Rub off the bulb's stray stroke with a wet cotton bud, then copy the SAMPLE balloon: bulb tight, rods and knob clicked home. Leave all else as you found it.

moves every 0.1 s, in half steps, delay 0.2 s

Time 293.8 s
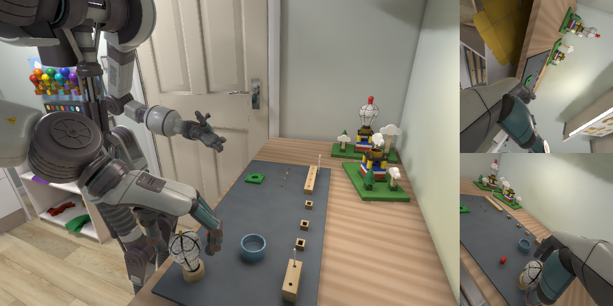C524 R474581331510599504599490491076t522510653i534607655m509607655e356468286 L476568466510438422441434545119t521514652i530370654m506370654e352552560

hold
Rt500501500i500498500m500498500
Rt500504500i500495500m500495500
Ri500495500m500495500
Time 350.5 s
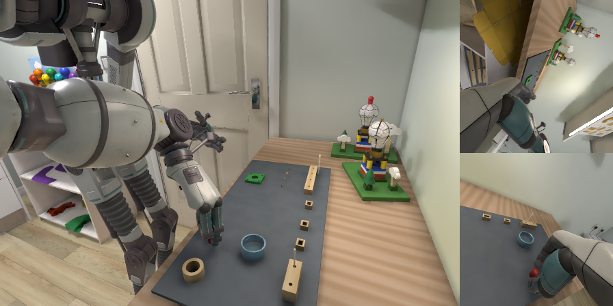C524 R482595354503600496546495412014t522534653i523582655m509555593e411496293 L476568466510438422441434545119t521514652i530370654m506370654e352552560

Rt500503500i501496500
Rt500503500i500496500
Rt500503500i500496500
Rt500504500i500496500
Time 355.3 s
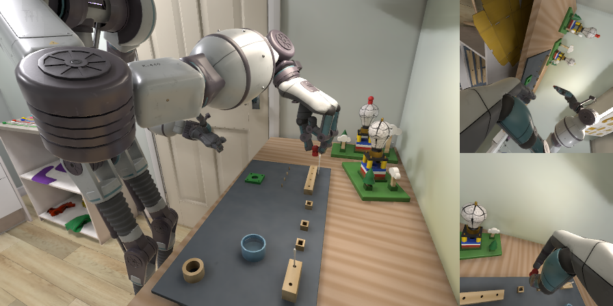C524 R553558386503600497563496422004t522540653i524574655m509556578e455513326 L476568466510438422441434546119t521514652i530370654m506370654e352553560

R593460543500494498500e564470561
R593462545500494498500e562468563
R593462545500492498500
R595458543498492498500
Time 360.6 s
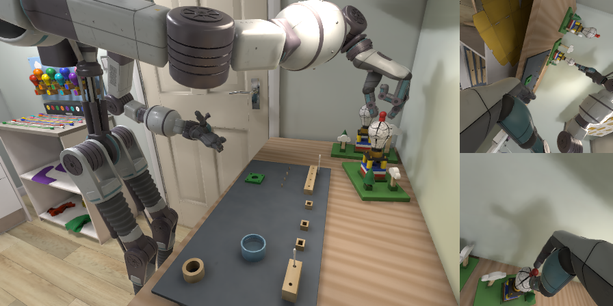C524 R605547410502600497573496432012t520535653i523580655m509555580e487499366 L476568466510438422441434546119t521514652i530370654m506370654e352552560

R479480477m499500506
R472490470m500499505
R466498469m500500503
R461502476
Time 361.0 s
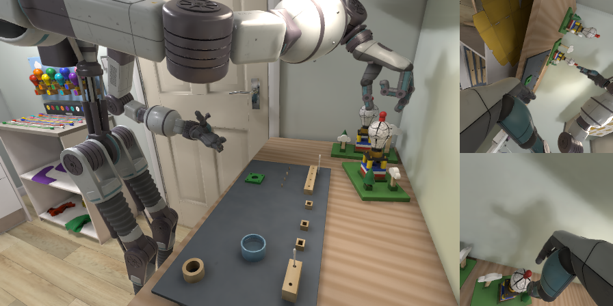C524 R603541408503600497573496432029t521524653i522593655m508555590e486497362 L476568466510438422441434546119t521514652i530370654m506370654e352552560

R458500482
R455500490
R452500494
R452502496e478508467
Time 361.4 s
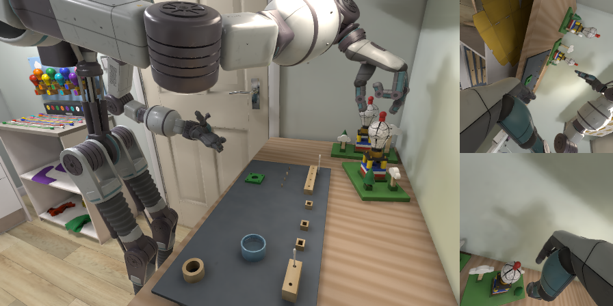C524 R595541402503600497574496432030t521523654i522593655m508554592e481499353 L476568466510438422441434545119t521514652i530370654m506370654e352552560

R452500496e480504469
R450502497e478506471
R450502497e478510471
R452502496
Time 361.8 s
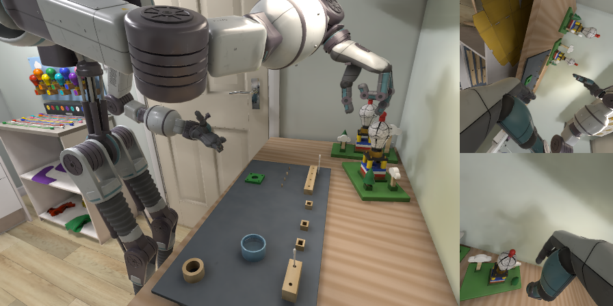C524 R585541401503600497573496432030t521523654i522594655m508554592e477501346 L476568466510438422441434545119t521514652i530370654m506370654e352552560

R452502496
R452498496
R452500496
R450502495
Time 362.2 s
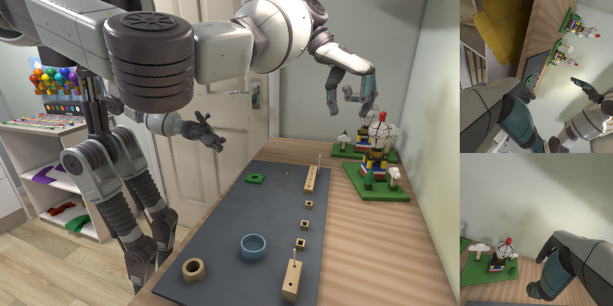C524 R575541401503600497574496432030t521523654i522594655m508554592e472504340 L476568466510438422441433545119t521514652i530370654m506370654e352552560

R452502496e479504475
R460500497
R470500498
hold
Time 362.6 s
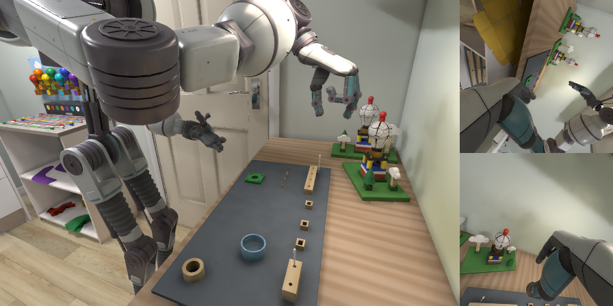C524 R564541400503600497573496432030t521523654i522594655m508554592e467505334 L476568466510438422441434545119t521514652i530370654m506370654e352552560

R496500499
hold
hold
hold
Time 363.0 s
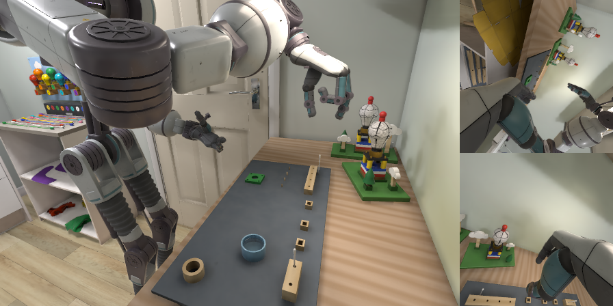C524 R560541399503600497573496432030t521523654i522594655m508554592e465506332 L476568466510438422441434545119t521514652i530370654m506370654e352552560

hold
hold
hold
hold
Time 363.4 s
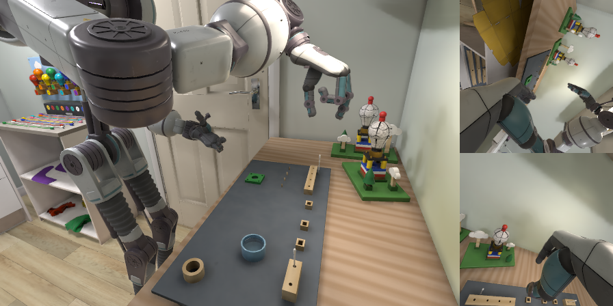C524 R560541399502600497573496432030t521523654i522594655m508554592e465506332 L476568466510438422441434545119t521514652i530370654m506370654e352552560

hold
hold
hold
hold
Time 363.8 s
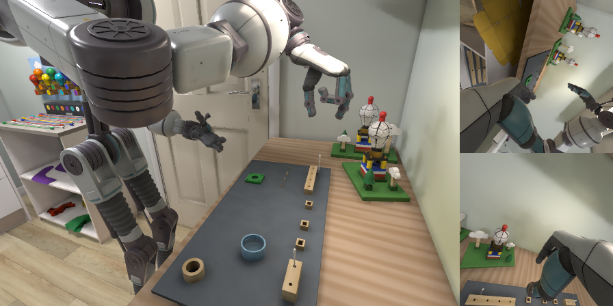C524 R560541400502600497573496432030t521523654i522594655m508554592e465506332 L476568466510438422441434545119t521514652i530370654m506370654e352552560

done
